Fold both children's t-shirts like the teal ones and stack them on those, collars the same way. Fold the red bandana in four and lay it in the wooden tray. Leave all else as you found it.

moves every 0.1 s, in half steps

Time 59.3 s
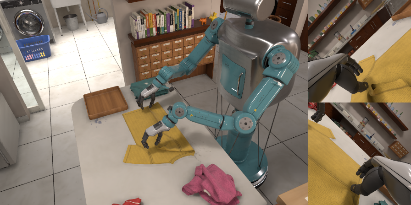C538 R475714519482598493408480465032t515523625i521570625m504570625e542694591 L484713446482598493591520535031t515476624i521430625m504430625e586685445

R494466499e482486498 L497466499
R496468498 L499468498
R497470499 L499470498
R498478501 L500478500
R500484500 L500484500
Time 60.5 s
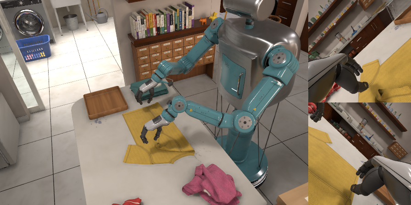C538 R474705518482598493409480465032t515523625i521570625m504570625e537691590 L484705445482598493591520536031t515476624i521430625m504430625e584682444

B532500500
L494506499500500500500 B545500500
B551500500
B549500499
B541500499
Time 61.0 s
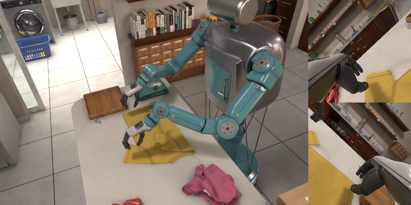C538 R452706510482598493408481465032t515523625i521570625m504570625e516691582 L462706437481598493591520535031t515476624i521430625m504430625e562682435

B526500500
B510500500
hold
hold
hold
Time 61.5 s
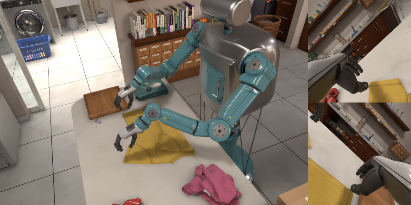C538 R446705508482598493408480465032t515523625i521570625m504570625e510691579 L456705435481598493591520535031t515476624i521430625m504430625e556682433

hold
hold
Rm500499500 Lt500501500i500499500m500499500
R500504500501500497500t500496500i500505500m500504500 L500504500501506497500t500504500i500496500m500496500
R499508503502500496500 L498508501502512496500
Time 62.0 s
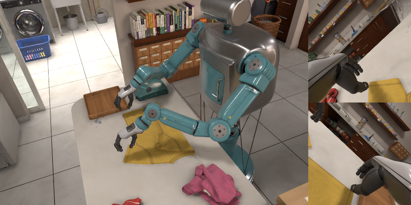C538 R446706508482598493408481465033t515523625i521570625m504571625e510691579 L455706435482598493592519534034t515477624i521428625m504428625e556682433

R499512503503500493500 L499512503503520493500
R499516506503500491500i500501500m500501500 L499514503502526492500
R499518506503500491500 L498518504501528490500
R499518506503500491500 L496520505502530489500
R499518506503500491500 L497518507502532489500
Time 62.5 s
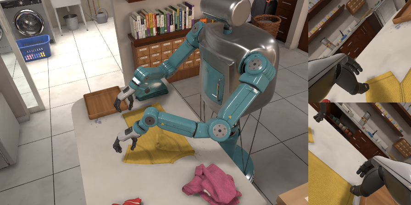C538 R446710509490599496407489465040t515520625i521574625m504574625e509690579 L455710436489599498599511513039t515480624i521426625m504426625e555679430

R498518504505500490500 L499518506502532489500
R498518504505500490500 L499518506500530488500
R499516506503500491500 L498518504500528488500
R499514506502500492500 L498514504499522491500
R499510503501500494500 L499510503499516496500
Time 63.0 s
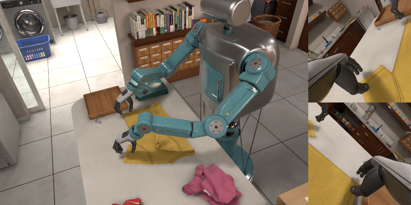C538 R446715511499600499407498464040t515520625i521574625m504574625e508689577 L455715438499600500599501487039t515480624i521426625m504426625e550674430

hold
R500502500
hold
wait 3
L500500500499500498500
L501502502
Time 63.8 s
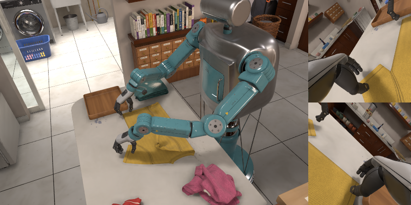C538 R446715511500600500407500464040t515520625i521574625m504574625e508689577 L455715438500600500599500484039t515480624i521426625m504426625e550674431

L501502502
hold
hold
R498506501 L499506498
R498514504 L499514498
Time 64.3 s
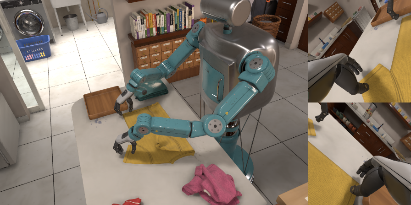C538 R446716511500600500407499464040t515520625i521574625m504574625e508689577 L455716438500600500599500483039t515480624i521426625m504426625e550674431

R496520505 L498520501
R494522506 L498522501
R496522505 L498520501
R498518504 L497516499
L497510499
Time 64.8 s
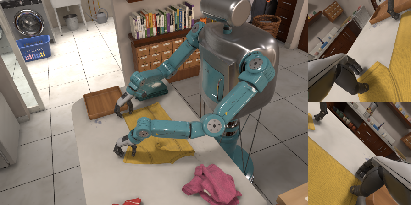C538 R445721512500600500407500464040t515520625i521574625m504574625e509690578 L455721438500600500599500483039t515480624i521426625m504426625e550675432

R498504501
hold
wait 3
R500502500 L502502499
L500504500
R500504500 L500506500
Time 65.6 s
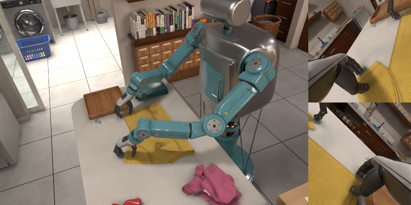C538 R445722512500600500407500464040t515520625i521574625m504574625e510691579 L455722438500600500599500484039t515480624i521426625m504426625e550675433

R500504500 L500506500
R500504500
R500504500 L500506500
Lt500501500
Rt500500499
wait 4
R500502500i500498500m500498500 Lt500499500m500502500
Rt500501501m500499500 Lt500498500m500501500
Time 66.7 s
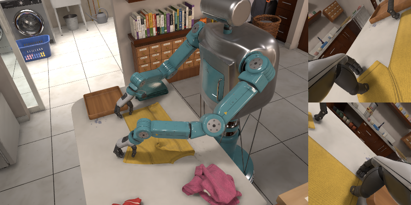C538 R445722512500600500407500464039t515520624i521574625m504574625e510691578 L454722438500600500599500484039t515480624i521426625m504426625e549675433

R500504500t500507499i500495499m500497499 Lt501492499i500504500m500502500
Rt500502501i500499500m500499500 Lt500498500i500502500
Rt500505499i500496499m500497499 Lt500494500i500503500m500502500
Rt500499500i500502500m500500501 L500504500t500501500i500500501m500501500
Rt500500501i500500501m500499500 Lm500501500
Rt500502500i500500501 L500506500t500498500i500501500m500501500
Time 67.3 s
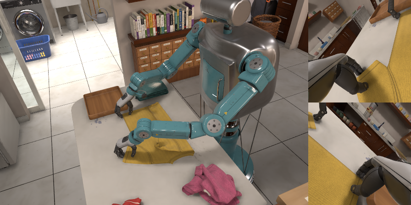C538 R445722512500600500407500464034t515523624i521571626m504571625e510691579 L455722438500600500599500484033t515477624i521428626m504429625e549675433

R500504500t500500501i500500501m500499500 Lt501491498i500506498m500503499
Rt500501500i500499500m500499500 Lt501484497i500510498m500505499
Rt500501500i500497499m500499500 Lt501484497i500510498m500505499
Rt500503500i500496499 L500504500t501484496i500510498m500506499
Rt501510498i500492498m500497499 L502504499t501491498m500505499
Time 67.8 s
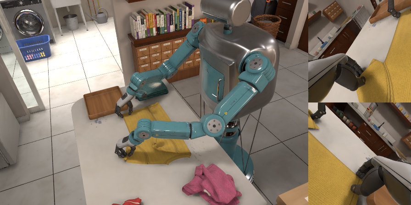C538 R445722512500600500407500464030t515524624i521567625m504570625e510691579 L455723438500600500599500483005t516459620i521441623m504436624e550675433

Rt501517496i500490498m500495499 Lt500499500i500502500m500503500
Rt501516496i500491498m500495499 L500504500t499504502i500499501
R500504500t501508498 Lt499506502i500498501m500500501
Rt500500501i500499500m500498500 L500506500t499506502i500497501
R500502500t500496502i500501501 Lt499506502i500497501m500500501
R500504500t499495502i500502502 Lt499506502
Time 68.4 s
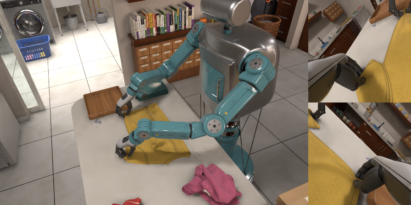C538 R445722512499600500407499464010t516537622i521560624m504564624e510691579 L455723438499600500599500484008t516462622i521439624m504438624e550675433

Lt500506502i500497501
Rt499495502m500500501
Lt500506502
L502506499
Rt500496501i500501500 Li500498501m500499501
Rt500494501i500503500m500501500 Lt500507502i500498501m500498501
Rt500493501i500505500m500502500 Lt500508501i500497500m500497500
Li500497500m500497500
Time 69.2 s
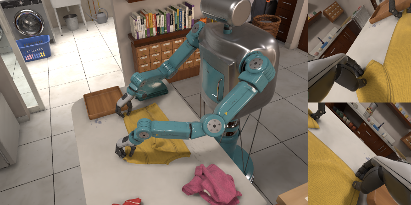C538 R445722512499600499407499464017t516533623i521564625m504565625e510691579 L455722438500600500599500483016t515467623i521435625m504436625e550675433

Rt499493501 Lt500508501
Rt499496501i500499500m500498500 Lt500504502i500501500m500501500
Rt500500501m500499500 Lt500500501
R501504502t500506499i500495499m500497499 L504506499t501493499i500505499m500503499
Rt501511497i500492498m500496498 Lt501487496i500509497m500505498
R500506500t501511497
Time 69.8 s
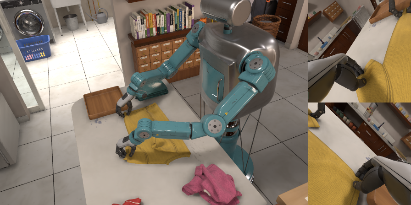C538 R445722513500600500407500464010t516536623i521561624m504563624e510691579 L455722438500600500599500484009t516463622i521440624m504438624e550676432

Rt501513495i499492497m500495498 Lt501488496i499508498m500505499
Rt501509497m500497499 Lt501493498
R500504500t501507498i500495499 L500504500i500505499
Rt500505499i500496499m500499500 Lt501495499i500504499
Rt500503499i500497499 L500506500t500498500i500502500
R500504500t500501500i500498500m500499501 Lt500501501i500501500m500501500
Rt500499501i500499500m500500501 Lt500503501i500500501
Lt500501500
Rt501508497i500493498m500496499 Lt501493498i500506498m500504499
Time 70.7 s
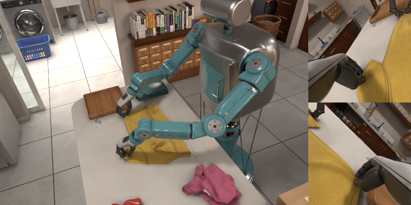C538 R445722512499600499407499464003t516541622i521558624m504560624e510691579 L455722438500600500599500483003t515460622i521443625m504442624e550676433

Rt502518492i499487495m501492497 L502508499t502483493i499512495m500507498
Rt502521490i499485494m501492496 Lt503478490i499515493m500508497
Rm500493497 L502506499t503478490
Ri499485494 Li500516493m500507497
R501506502t502521490 Lt503478490
R501504502i499484493m501493497 L502506499m501507497
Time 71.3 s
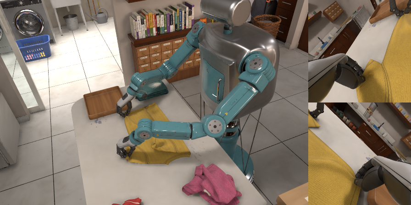C538 R445723512499600499407499464000t516542622i520557624m504557624e510691579 L455723438500600500599500484000t516458622i523443624m504445624e550676432

R501504502 Lt502478489m501507497
Li497517493
hold
hold
Lt502477489m500508497
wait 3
Li497518493
hold
L502506499t502476489
Rt503522490 L502504499i497518492m501508497
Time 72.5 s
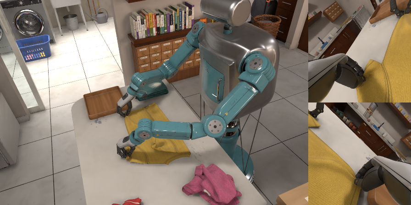C538 R445722513499600499407499464000t515542622i519557624m505557624e510691579 L455722438500600500599500483000t516458623i522444625m503446624e550676432

R500502500 L502502499500498500500
R501500502 L502498499500496500500t503475488m501508496
R501496502i501483493m500493497 L502492499500496500500i501519491
R501494502m500492497 L503488501501496502500
R500492500 L504484502501494502500m501508496
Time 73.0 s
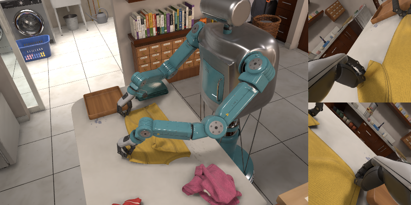C538 R446722513500600500407500464000t516543622i521557624m505557624e510691579 L456721438499600500599501487000t516457623i528448624m504447624e551676432

R501490502499500503500 L506482501501494502500i492515493
R501488502t502523489i499482493 L507480500501492502500t502476488i491512494
R504490502 L509480503501492502500i493514493
R503490501499498503500 L510482505499492503500i498517493
R503490501i499482492m500492496 L510482505499490503500i500518492
